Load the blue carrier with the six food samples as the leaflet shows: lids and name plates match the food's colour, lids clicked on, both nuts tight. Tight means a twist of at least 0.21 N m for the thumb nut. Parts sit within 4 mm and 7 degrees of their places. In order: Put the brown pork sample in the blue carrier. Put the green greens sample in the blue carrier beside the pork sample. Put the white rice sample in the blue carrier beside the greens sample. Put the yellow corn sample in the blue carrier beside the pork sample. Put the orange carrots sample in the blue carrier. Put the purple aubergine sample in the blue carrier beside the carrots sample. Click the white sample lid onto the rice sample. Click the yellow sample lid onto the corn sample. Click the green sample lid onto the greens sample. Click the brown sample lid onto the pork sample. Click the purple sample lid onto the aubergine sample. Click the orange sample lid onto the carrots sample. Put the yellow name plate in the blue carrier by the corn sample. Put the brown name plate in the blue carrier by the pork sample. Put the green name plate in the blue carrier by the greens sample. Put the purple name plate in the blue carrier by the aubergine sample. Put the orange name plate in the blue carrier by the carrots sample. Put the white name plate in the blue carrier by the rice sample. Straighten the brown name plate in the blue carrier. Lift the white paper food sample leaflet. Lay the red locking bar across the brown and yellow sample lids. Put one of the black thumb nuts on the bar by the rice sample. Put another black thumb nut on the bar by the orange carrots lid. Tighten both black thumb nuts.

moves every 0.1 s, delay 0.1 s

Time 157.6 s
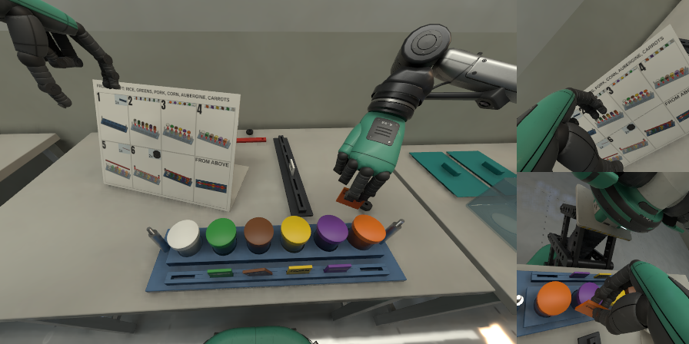C544 R548563294499600501454501411000t514538624i524552626m506554625r490541557l479540552e618527261 L428526326500600501477501403070t514496624i523411625m506411625r490460566l479461560e380535256 E498534

R522518455499469499500
R516527467499472499500r500501499l500501499
R510530479499476500500
R504521490498485500500
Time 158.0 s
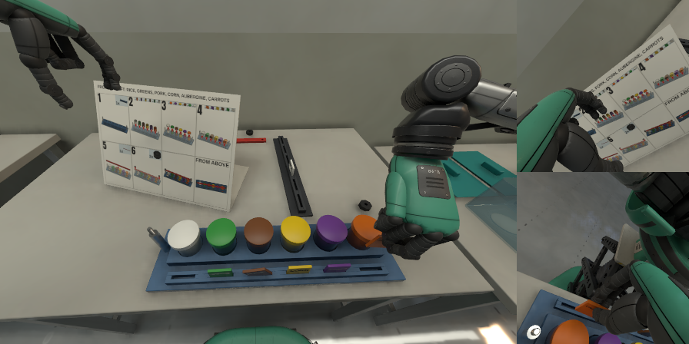C544 R556572278499600501494501400000t514538624i524552626m506554625r490542556l478541551e621531256 L428526326500600501477501403070t514496624i523411625m506411625r490460566l479461560e380535256 E498534

R502509496
R500501499
hold
hold
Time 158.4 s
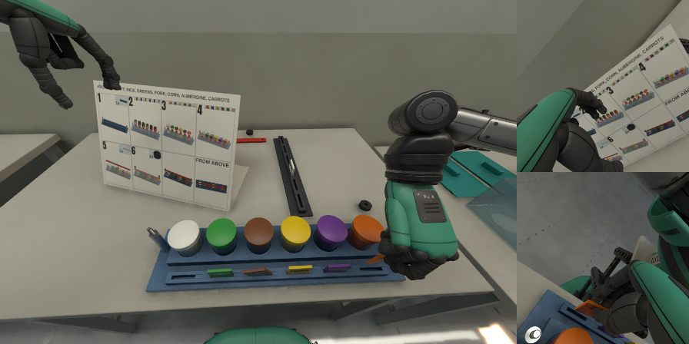C544 R557575276499600499503499400000t514538624i524552626m506554625r490542556l478542551e621531256 L428526326500600501477501403070t514496624i523411625m506411625r490460566l479461560e380535256 E498534

hold
R501515501497506498500
R501528501495511497500t504518494r500501500
R501526500e500504500
R500515499500503499500
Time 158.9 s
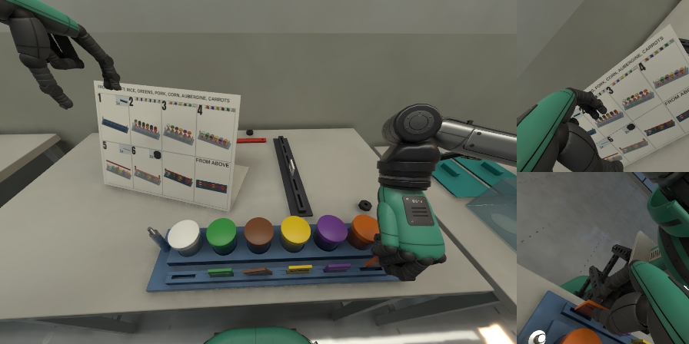C544 R557581276501600495495496400000t514538624i524552626m506554625r490543556l478542551e621533256 L428526326500600501477501403070t514496624i523411625m506411625r490460566l479461560e380535256 E498534

R500508499
R500507499501500500500
R500507499
R500507499501500500500
